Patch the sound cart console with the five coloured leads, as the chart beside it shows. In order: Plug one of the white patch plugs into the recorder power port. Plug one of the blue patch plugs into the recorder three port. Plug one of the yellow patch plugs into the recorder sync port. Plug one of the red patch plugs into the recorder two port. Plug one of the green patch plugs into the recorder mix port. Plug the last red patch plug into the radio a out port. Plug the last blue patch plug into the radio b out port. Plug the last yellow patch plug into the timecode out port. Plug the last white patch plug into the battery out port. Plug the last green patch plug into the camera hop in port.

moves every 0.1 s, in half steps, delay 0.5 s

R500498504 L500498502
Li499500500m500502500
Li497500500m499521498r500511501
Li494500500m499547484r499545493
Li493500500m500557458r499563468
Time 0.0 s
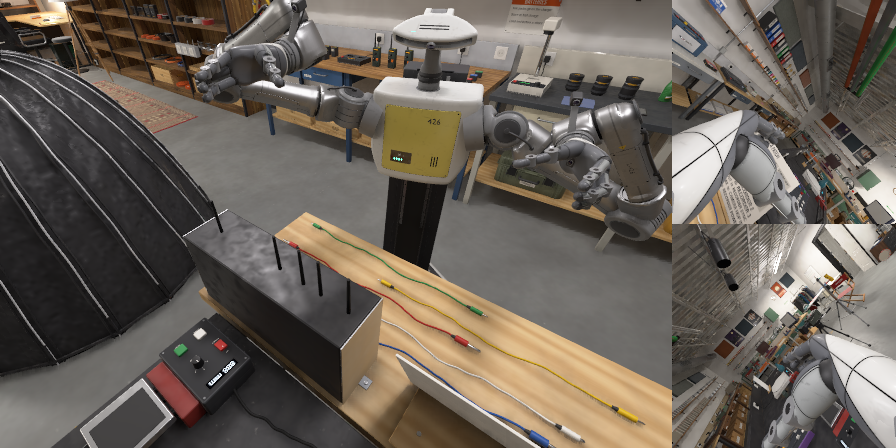C541 R459541394509508401400500491104t509490633i525612635m507613635r489613631e418569494 L588578374408504461462506592104t509510633i525388635m506387635r489387631e687637417

Lm501539455r500551443
Lm501515469r500522451
Lr501503475
Lm500501493
Lt500498501i499501500
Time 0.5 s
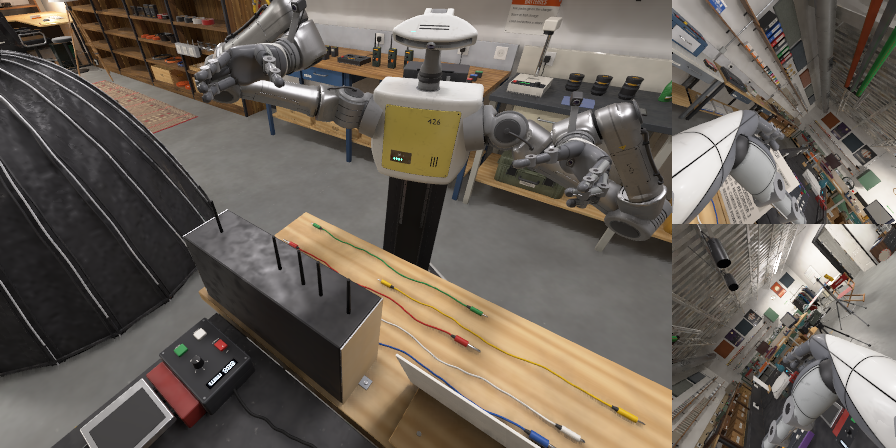C541 R459541394509509401400500491104t509490633i525612635m507613635r489613631e418569494 L588578374408504461462506592087t509510633i520388635m505426625r488421628e687636417

L500506504t501494501i500504501
L500516504t502491500i500506500
L502518504t502490500i500507499
Lt501494499i500507499
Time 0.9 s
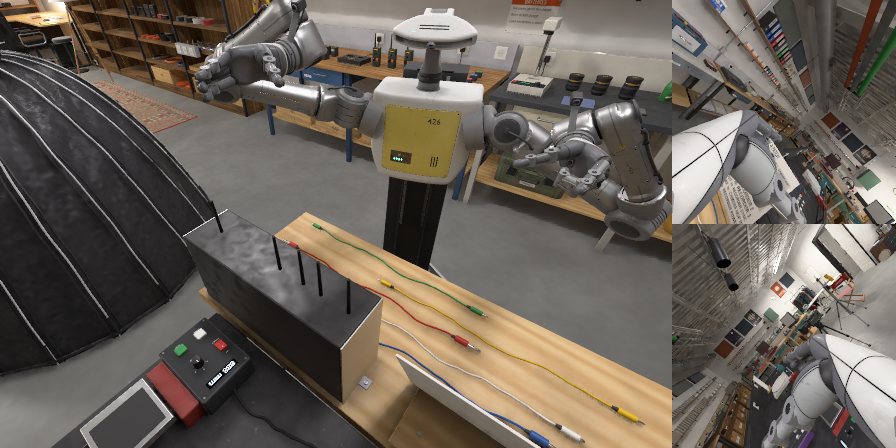C541 R459541394509509401400500491104t509490633i525612635m507613635r489613631e418569494 L588578374408504461462506592073t509510633i517389635m506453584r488457572e687636417

Lt501495499i500508499
Lt501493499i500509496
Lt502491496i500510493
Lt503490492i500509490
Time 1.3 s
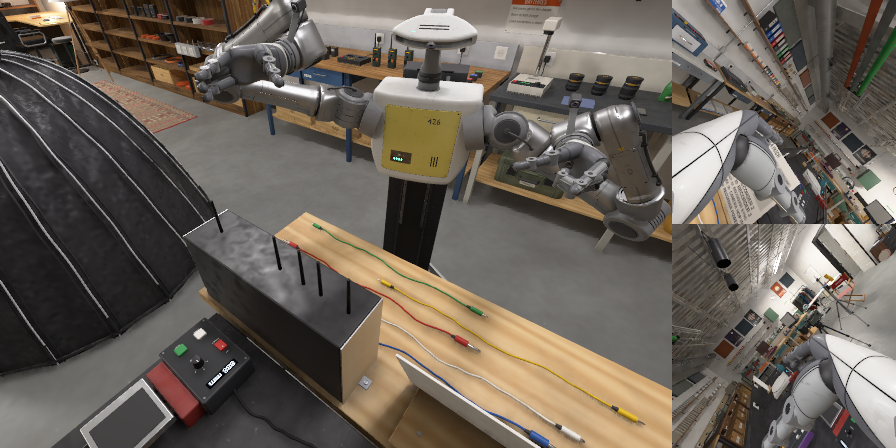C541 R459541394509509401400500491104t509490633i525612635m507613635r489613631e418569494 L588580374408504461462506592060t510502635i517397636m506453581r489457572e687639419

Lt502490490i500509492
Lt502491493i500509496e514484507
L500498504t502491496i501509499
Lt501493499i500505500
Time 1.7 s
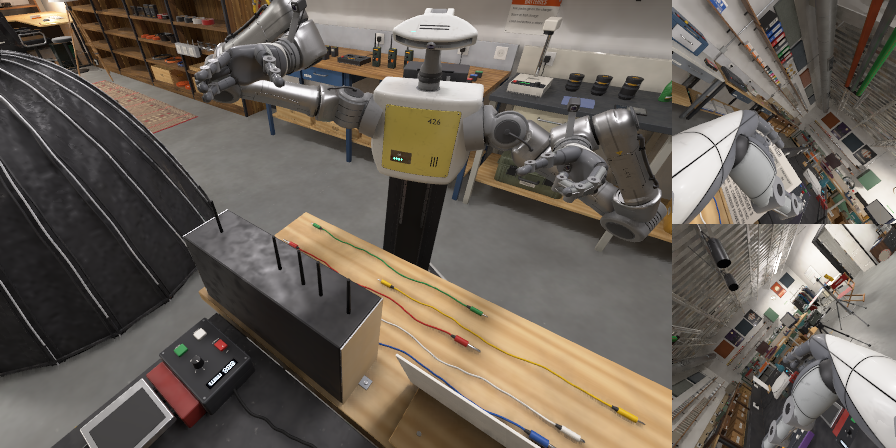C541 R459541394508509401400500491104t509490633i525612635m507613635r489613631e418569494 L588581374408504461462506592045t512493633i517409633m506453581r489457572e687640419

Lt501495500i501505500
L500498502t501496500
Lt501496500
Lt500499500
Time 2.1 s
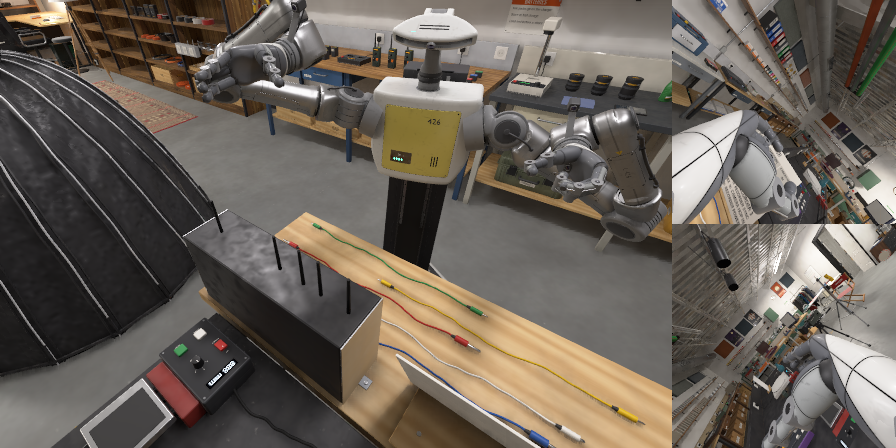C541 R459541394509509401400500491104t509490633i525612635m507613635r489613631e418569494 L588581374408504461462506592026t515480623i517422624m506453581r489457572e689637420

R500500504 Lt500497499i500505498m500500499r501500499
R497506512502498498500 Lt500499500i500501500m500499500
R495516524504496496500 Lt500496499i500504499m500499499r500500499
R488530542508494494500 Lt500499501i500499501m500500501r500500501
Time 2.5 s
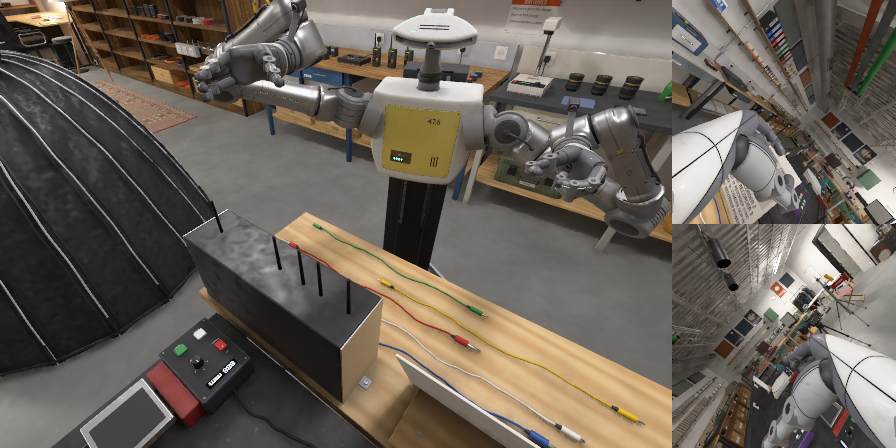C541 R459541394509509401400500491104t509490633i525612635m507613635r489613631e418569494 L588581374408504461462506592016t516473622i518427624m506453580r489457572e689637420

R483544555512490493500 Lm500500501r500500501
R479556569517488489500 Lt500501500
R476564577519486487500
R476566581521484487500
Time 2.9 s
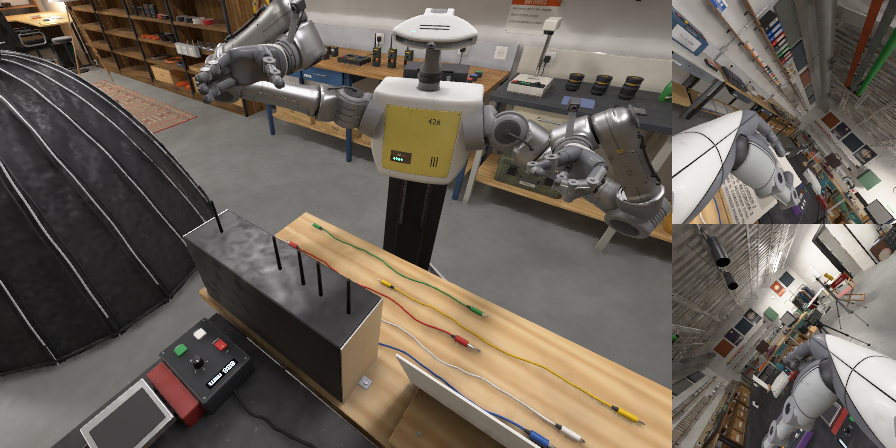C541 R458543396510510401400501490104t509490633i525612635m507613635r489613631e417569497 L588581374408504461462506592012t516470622i518430623m506453580r489457571e689637420

R476568583521484487500
R478568583523484487500
R478568581523484487500e596436671
R478566579523484487500e605444647
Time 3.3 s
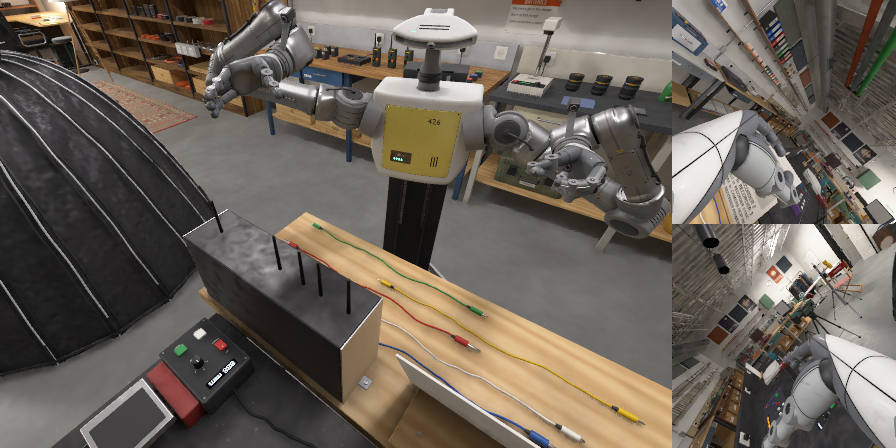C541 R455555408518519403402510483104t509490633i525612635m507613635r489613631e415571519 L588581374408504461462506592013t516470622i518429624m506453580r489457572e689637420

R474566581521484487500e599466621
R470568579521486487500e578494596
R468568579519486487500
R467572575519484487500
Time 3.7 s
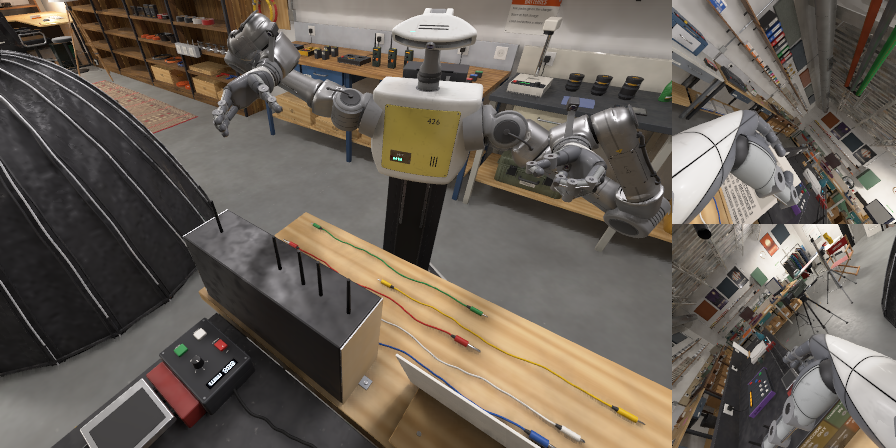C541 R451570425531530410406522475104t509490633i525612635m507613635r489613631e428562555 L588580375408504461462506592013t516470622i518429624m506453580r489457572e689637420

R465572572519484485500
R461576570521484485500
R461576568521484487500
R461576566521484489500
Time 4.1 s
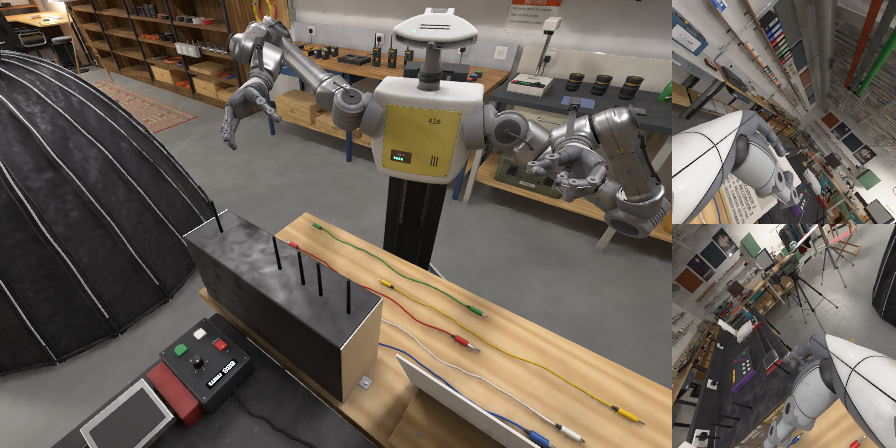C541 R446584441542539418411534470104t509490633i525612635m507613635r489613631e445559576 L588581374408504461462506592013t516470622i518429624m506453580r489457572e689637420

R461576566521484489500
R461576566521486487500
R461576566521486487500
R461576566523484489500
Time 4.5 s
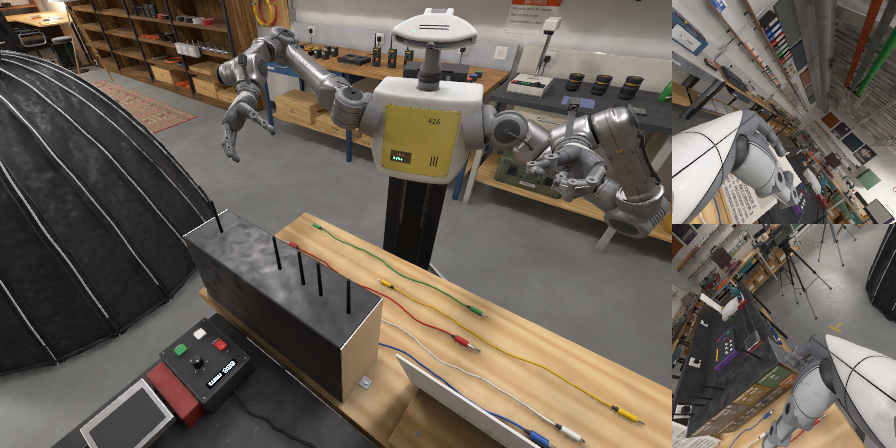C541 R439600456555544429419548466104t509490633i525612635m507613635r489613631e450569586 L588581375408504461462506592013t516470622i518429624m506453580r489457572e689637420

R461576566523484489500
R461576564521486489500
R463576564521486489500
R467568559519488489500e477506483
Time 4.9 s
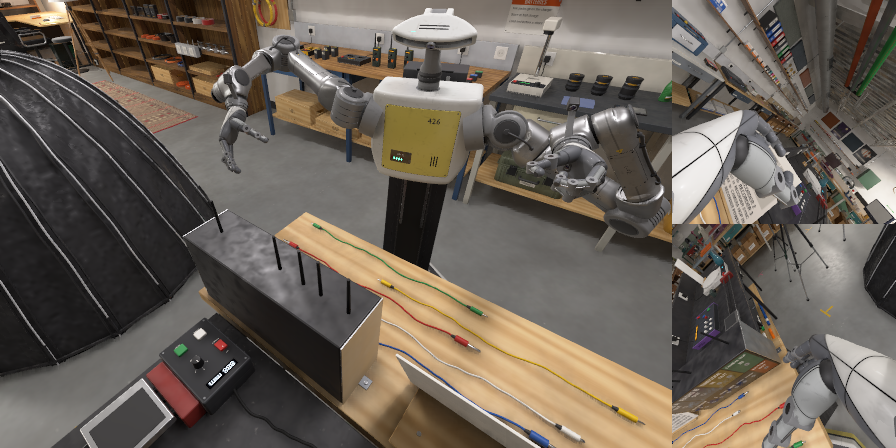C541 R431616469566547441428560466104t509490633i525612635m507613635r489613631e451574588 L588581375408504461462506592013t516470622i518429624m506453580r489457572e689637420

R474556549516488491500
R480538533510492494500
R489524522508496498500
R495510512504498500500
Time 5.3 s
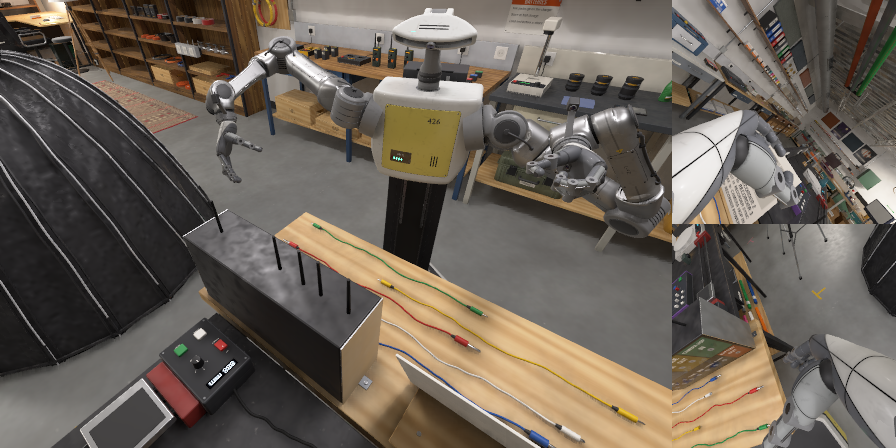C541 R423632483576547456437571468104t509490633i525612635m507613635r489613631e448575586 L588581375408504461462506592013t516470622i518429624m506453580r489457572e689637420

hold
hold
hold
hold
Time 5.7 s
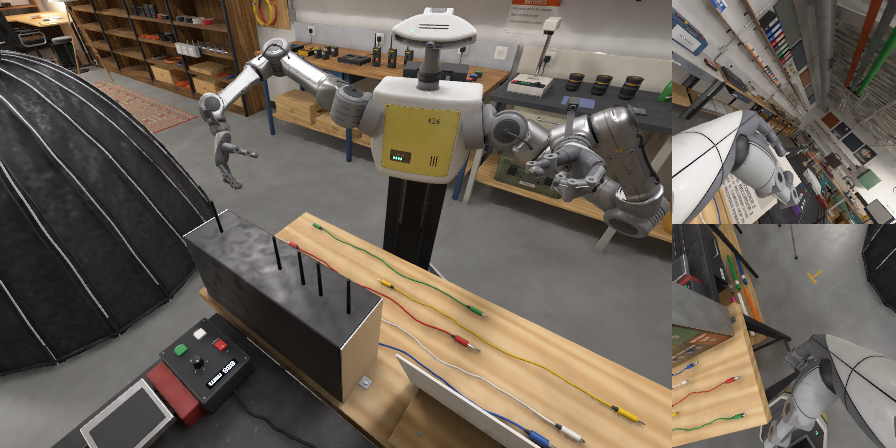C541 R419641491581546464443577470104t509490633i525612635m507613635r489613631e445576584 L588581375408504461462506592013t516470622i518429624m506453580r489457572e689637420

hold
R504498502
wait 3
L500500502
L494502500500502500500
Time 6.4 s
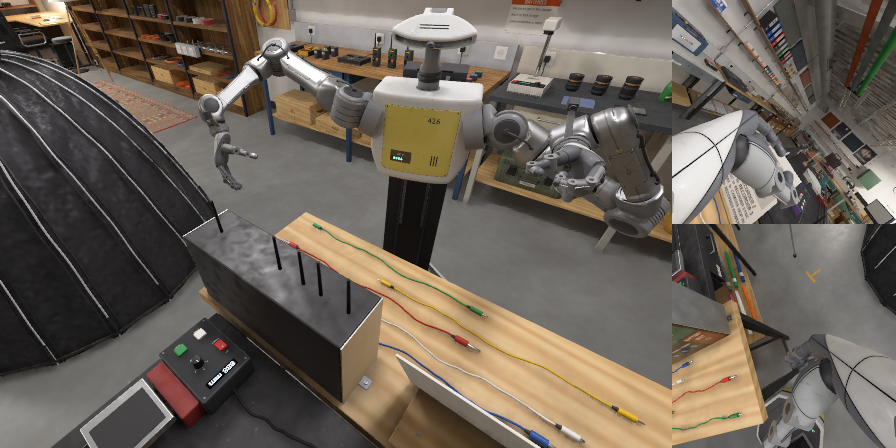C541 R418642492581547465443577470104t509490633i525612635m507613635r489613631e444576583 L588581375408504461462506592013t516470622i518429624m506453580r489457572e689637420

L484506497502506498500
L470512493504510496500e485498479
L454516492504514492500e475500469
L438522491504518490500e466500460
L424528493507522488500e460496456
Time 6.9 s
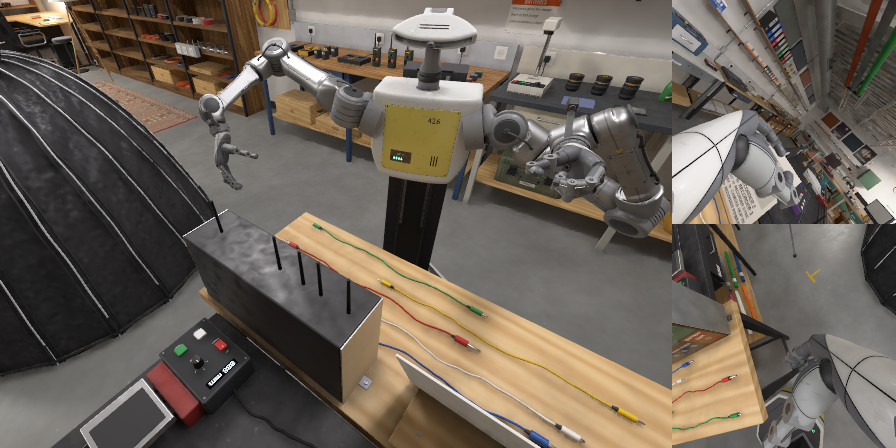C541 R419641492581547465443577470104t509490633i525612635m507613635r489613631e445576584 L587581374408504462462506592013t516470622i518429624m506453580r489457572e689637419

L412536496507526486500
L400540501507528484500
R502498502 L390548507505530480500e441484441
L381554515503534476500e437476439
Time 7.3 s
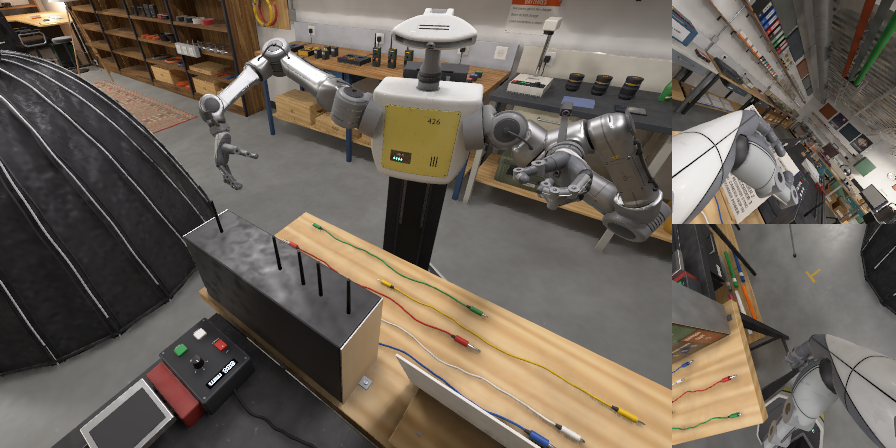C541 R419641492581547465443577470104t509490633i525612635m507613635r489613631e445576584 L578584373405510471471505596013t516470622i518429624m506453580r489457572e684637414

L377560524501536474500e431470441
L376568532499536472500e427464443
L380576539497536468500e422458444
L388584543494534466500e422452446
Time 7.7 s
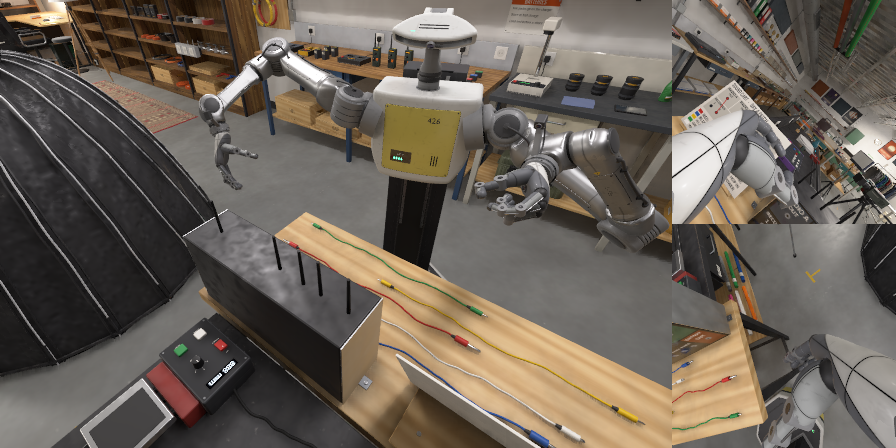C541 R419641492581547465443577470104t509490633i525612635m507613635r489613631e445576584 L557594373403521490490503599013t516470622i518429624m506453580r489457572e673635403

L398590545492534464500e422444450
L412596544490532461500e422440456
L428596541488530461500e426438463
L444598534486528463500e427436471
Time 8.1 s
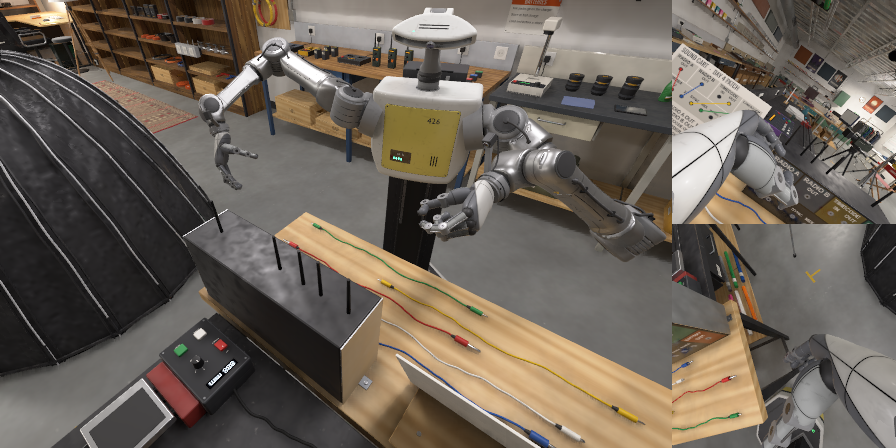C541 R419642492581547465443577470104t509490633i525612635m507613635r489613631e445576584 L531608380409540514516502599013t516470622i518429624m506453580r489457572e658629391

L461594526484524463500e435436475
L475588517484522465500e439438481
L486580507483518467500e445444485
L496570500483516471500e452446490
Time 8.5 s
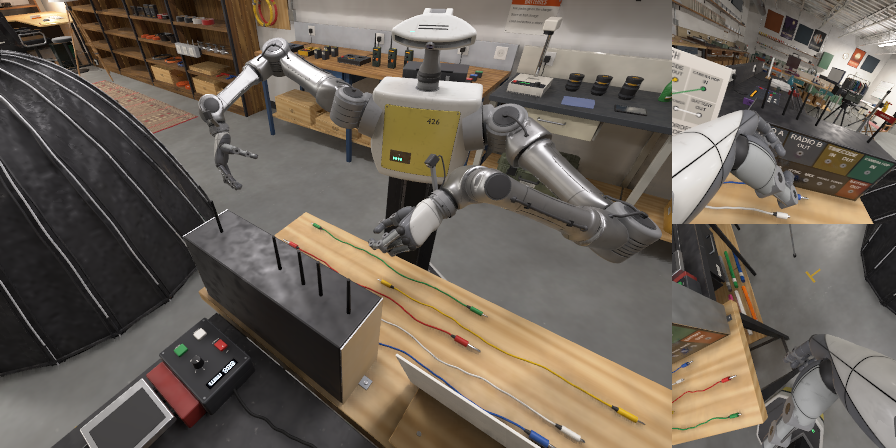C541 R418642492581547465443577470104t509490633i525612635m507613635r489613631e445576584 L513629389428563529538502593013t516470622i518429624m506453580r489457572e642618382

L502558494485512475500e460454492
L506548492487508479500e466462494
Re496498496 L508534492491506486500e474470497
L508522494492504490500e482480499
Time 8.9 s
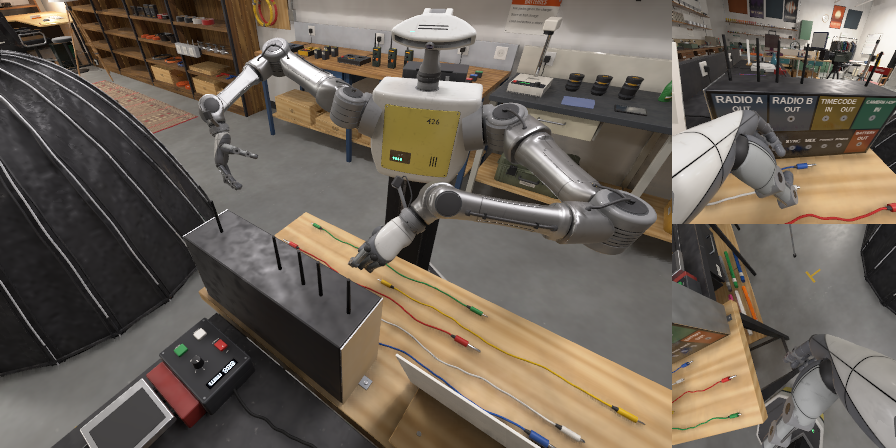C541 R418642492581547465443577470104t509490633i525612635m507613635r489613631e445576584 L507649393450581530552501585013t516470622i518429624m506453580r489457572e630606378

L506512496e490492500
L502498500498502498500
hold
hold
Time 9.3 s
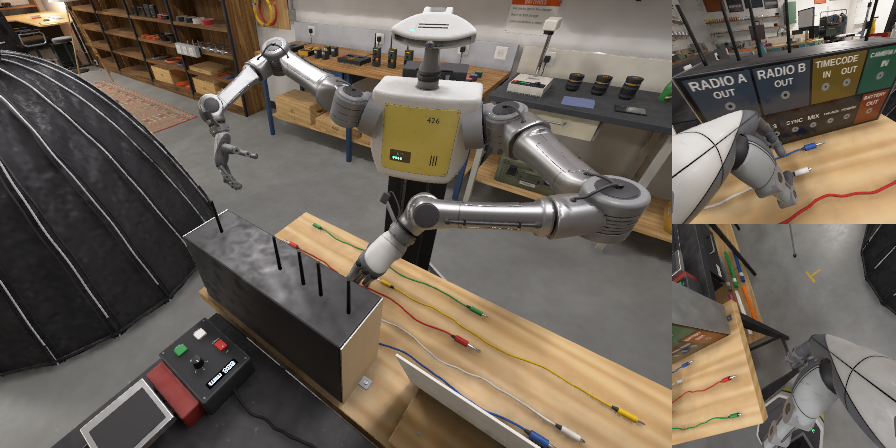C541 R418641492581547465443577470104t509490633i525612635m507613635r489613631e445575584 L507660391464590526558500581013t516470622i518429624m506453580r489457572e623598377

hold
hold
hold
L504498500
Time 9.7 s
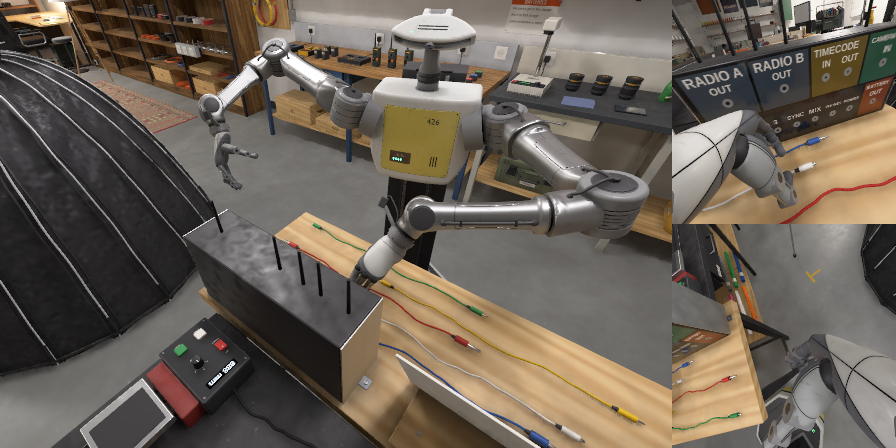C541 R419642492581547465443577470104t509490633i525612635m507613635r489613631e445576584 L508661390467591524560500580013t516470622i518429624m506453580r489457572e622596377

L506498500
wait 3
L496506502
L488516499
L476532499500502500500
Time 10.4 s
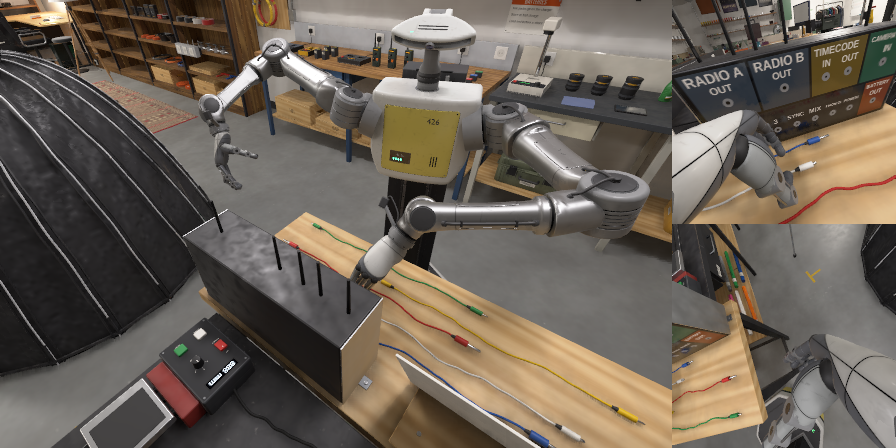C541 R419641492581547465443577470104t509490633i525612635m507613635r489613631e445576584 L508661390467591524560500580013t516470622i518429624m506453580r489457572e623596377

L468544499
L466550498500504500500
L470550501
L478546503
L488540505
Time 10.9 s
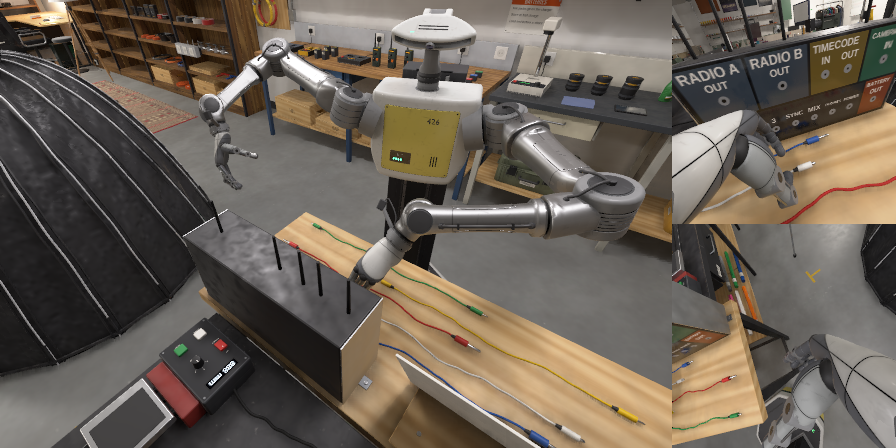C541 R419641492581547465443577470104t509490633i525612635m507613635r489613631e445576584 L506665390468591525560500580013t516470622i518429624m506453580r489457572e620599376

L496530504
L498520504
L500512502
L502506502
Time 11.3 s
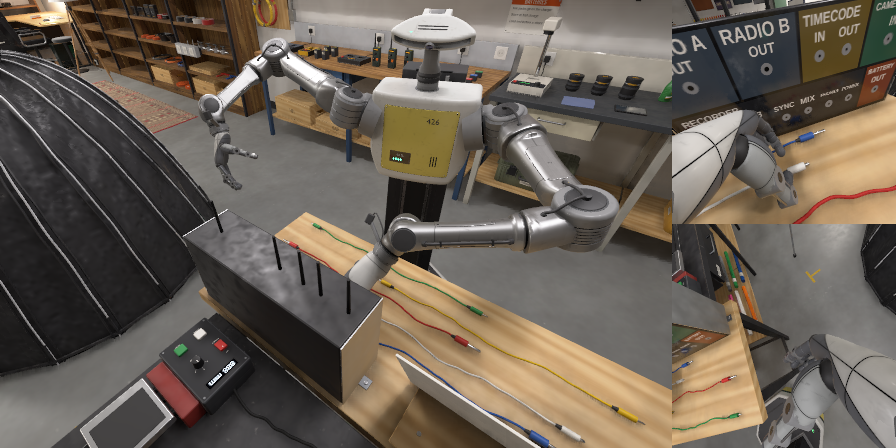C541 R418642492581547465443577470104t509490633i525612635m507613635r489613631e445576584 L499675390468591526562499579013t516470622i518429624m506453580r489457572e613606377

hold
hold
Lt500497500i500504500
L502498502t501496500i500505500
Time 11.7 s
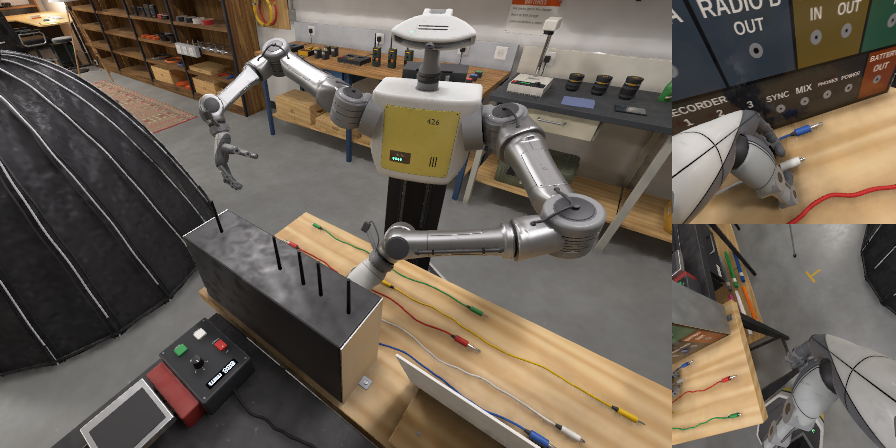C541 R419642492581547465443577470104t509490633i525612635m507613635r489613631e445576584 L498681390468591526562499579013t516470622i518429624m506453580r489457572e611610377

Lt500496500i500505500
L502498504t501496500i501505500
Lt501496500i501505500
Lt501496500i501505500
Lt501496500i500505500
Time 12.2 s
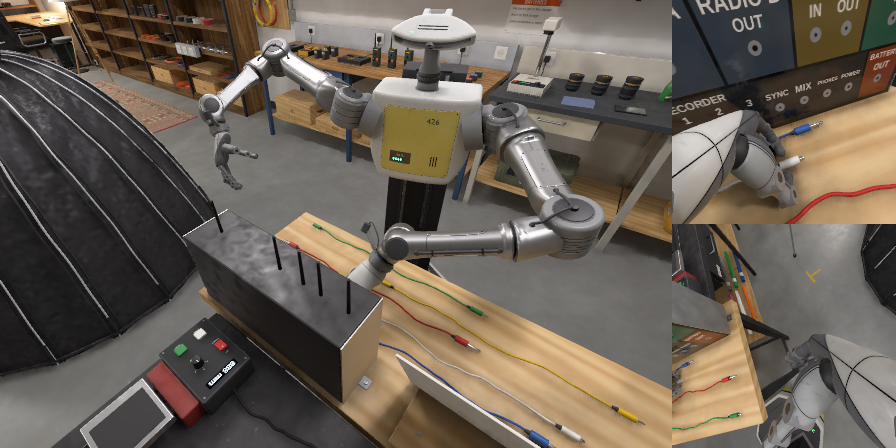C541 R419642492581547465443577470104t509490633i525612635m507613635r489613631e445576584 L498681390468591525561500579010t517469622i518431624m506453580r489457572e611610377

Lt500499501i499500500
Lt500495498i500506497m500500499r500500498
L502498500t501489495i502512493m500500496r500500497
L502490500t501484493i503516491r500500497
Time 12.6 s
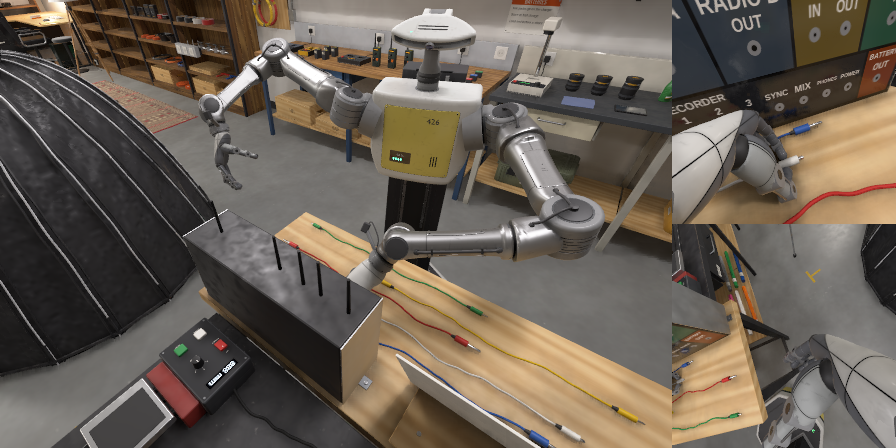C541 R418642492581547465443577470104t509490633i525612635m507613635r489613631e445576584 L498681391468591525561500579002t517464622i519437624m507453580r489457572e611610377

L502478502t501485494m500500497r500500497
L502462502t501485495m500500497r500500497
L500450504500496500500t501485495m500500497r500500497
L494446510502490500500t501485494m500500497r500500497
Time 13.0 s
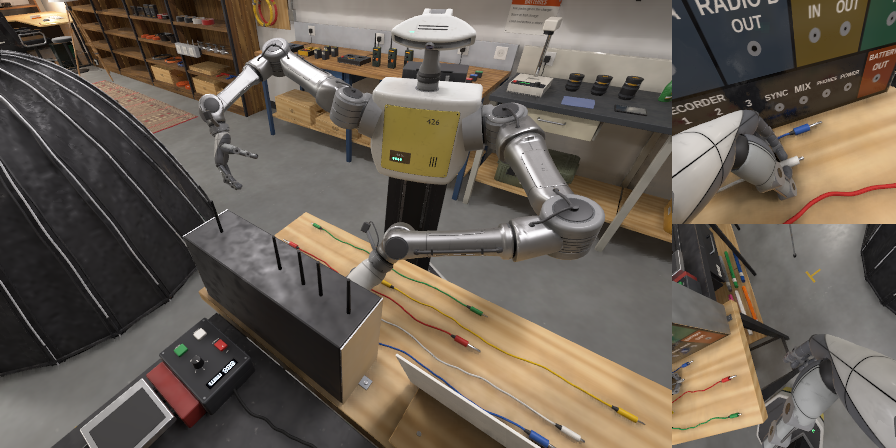C541 R419642492581547465443577470104t509490633i525612635m507613635r489613631e445576584 L498681391468591525561500579000t518462622i519438624m507453580r489457571e611610377

L487454515504482500500t501485494m500500497r500499497
L481466521504474500500t501485494m500500497r500499497
L477476525506466500500t501485494m500500497r500499497
L475484529506462500500t501485494m500499497
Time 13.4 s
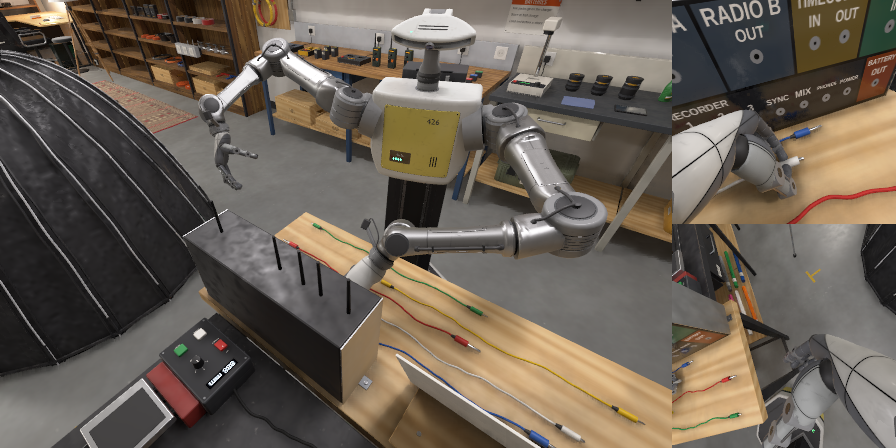C541 R419642492581547465443577470104t509490633i525612635m507613635r489613631e445576584 L498676391468591525561500579000t518461622i519440623m507453575r489456567e611606377

L475486531506460500500t501485494r500499498
L475486531506462498500t501485494m500499498r500498499
L475486529506462498500t501485494
L473486529506460498500t501485494
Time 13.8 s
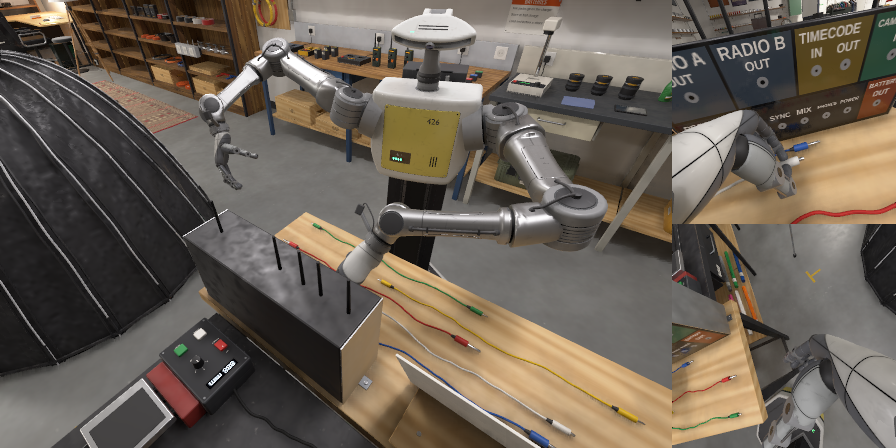C541 R419642492581547465443577470104t509490633i525612635m507613635r489613631e445576584 L494667394464591523549497587000t518461622i519440623m507453571r489455563e605604377

L473488529506460500500t501485494i503514493
L471488529506462500500t501485494
L471490529506462498500t501485494
L469494527506460498500t501485493
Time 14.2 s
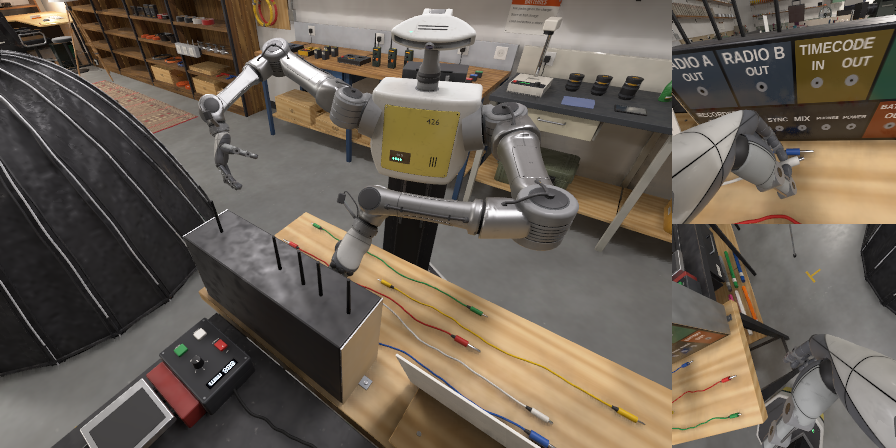C541 R418642492581547465443577470104t509490633i525612635m507613635r489613631e445576584 L488664399459590517523492597000t518461622i519440623m507452568r489454560e592605380

L467498525506460500500t502484493i496512493
L467500525506462500500t502484493e426488541
L467500525506462500500e426476545
L467498523506462498500e430474547
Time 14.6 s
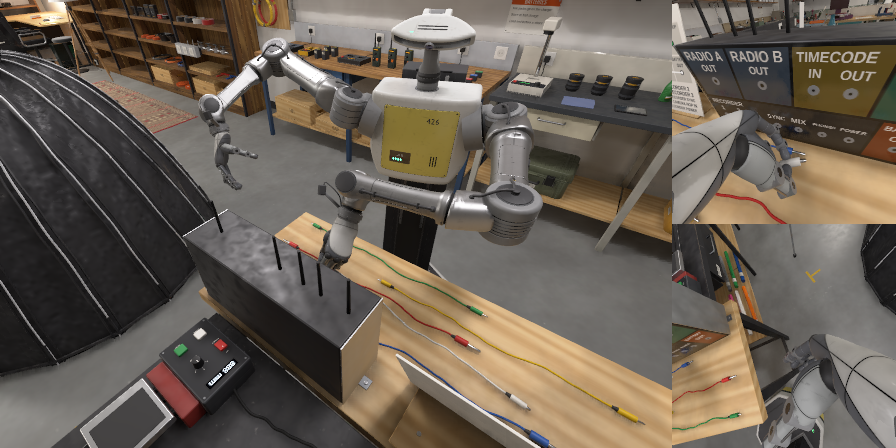C541 R418642492581547465443577470104t509490633i525612635m507613635r489613631e445576584 L482662404455589510496487599000t518461622i526441623m507452567r489453560e577605385

Re494496496 L465498522508462498500e432480551
L465500522508462500500e436480551
L467500521506462500500e437486555
L469500515506466500500e446482552
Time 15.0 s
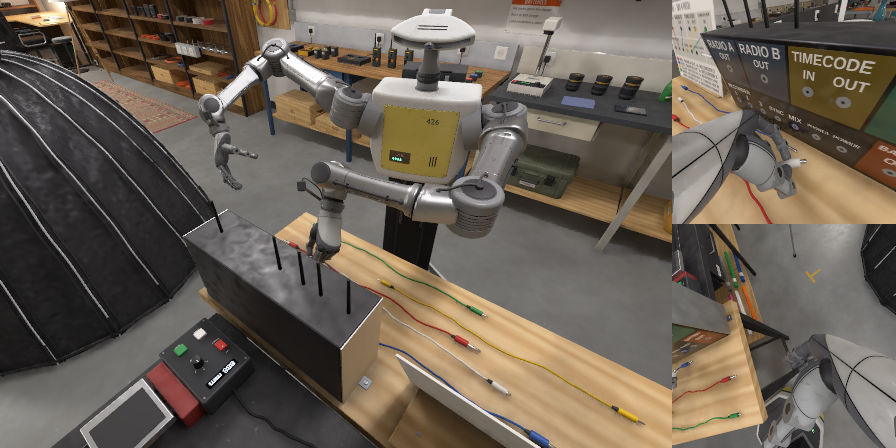C541 R418642492581547465443577470104t509490633i525612635m507613635r489613631e445576584 L475662409454589501469482593000t518461622i523441623m507452567r489453560e562604393

L472508507504470500500e452488548
L474516493504476500500e466510537
L477520483504482500500e477526529
L481522479502486502500
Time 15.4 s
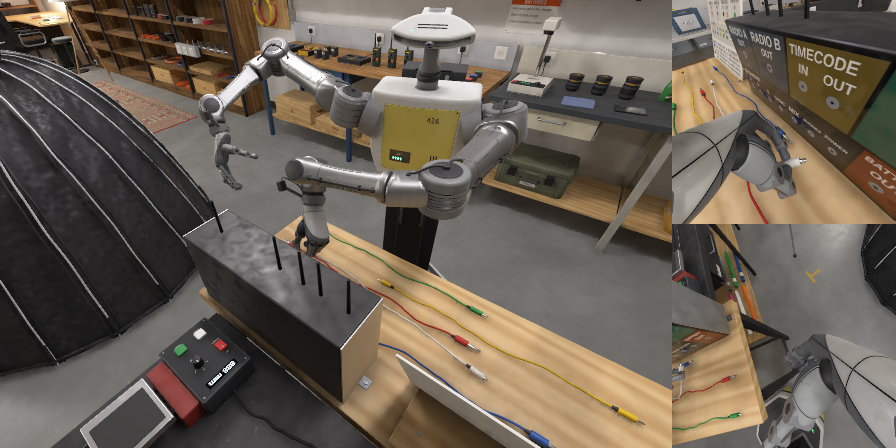C541 R418642492581547465443577470104t509490633i525612635m507613635r489613631e445576584 L467663413455589494444478580000t518461622i523441623m507452567r489453560e550600403

L485520481500490502500t504484492
L493518486500494502500
L496508492500496502500t504486494i498510495
L498502496t504491496i497505498
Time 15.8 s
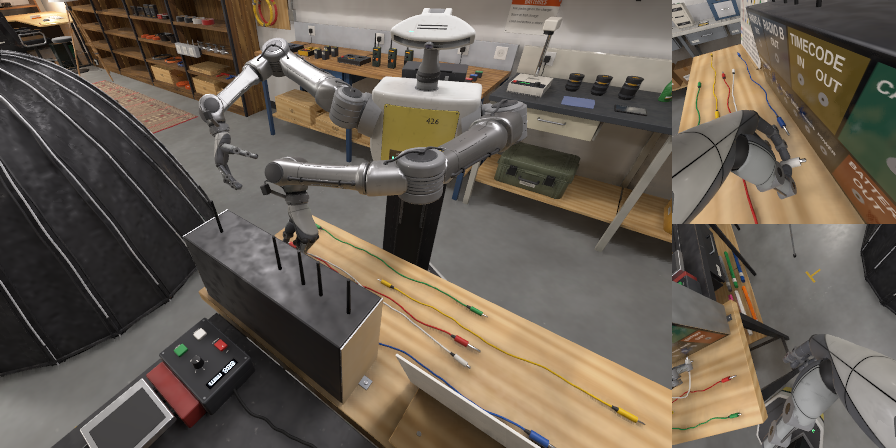C541 R418642492581547465443577470104t509490633i525612635m507613635r489613631e445576584 L461665413458590488429476566000t518461622i523441623m507452567r489453560e542601410

Lt504493497i498504498
L502498500500500500500t503493497i500504498
Lt503494498
Lt503494498
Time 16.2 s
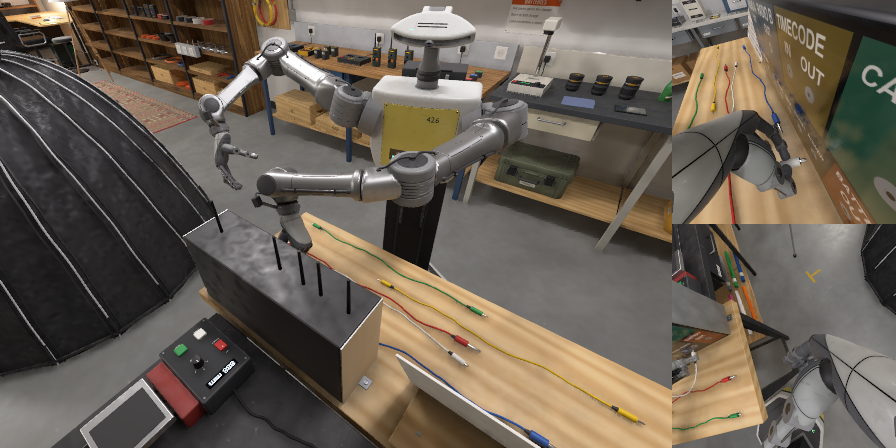C541 R418642492581547465443577470104t509490633i525612635m507613635r489613631e445575584 L458669409458590486425475561000t518461622i523441623m507452567r489453560e540603413

Lt503494498
Lt503494498
Lt503494498i501506497
Lt503494498
